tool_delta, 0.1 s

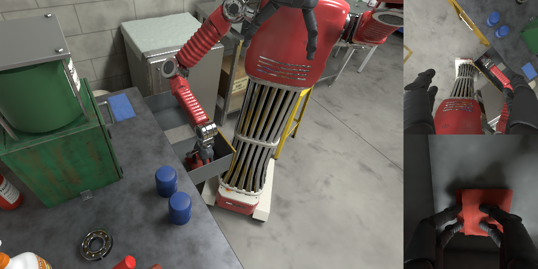R 66 947 652, 0 100 0, -58 -1 82, 30, tips 18 -23 147, 18 23 147, -18 23 147, -18 -23 147. L 199 264 527, 0 100 0, -96 0 27, 126, tips 18 74 147, 18 -74 147, -18 -74 147, -18 74 147. Camera 1654, 5 75 66, 100 -7 0

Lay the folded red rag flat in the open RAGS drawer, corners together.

R500500503500500500501i500500500m500500500 L500500500
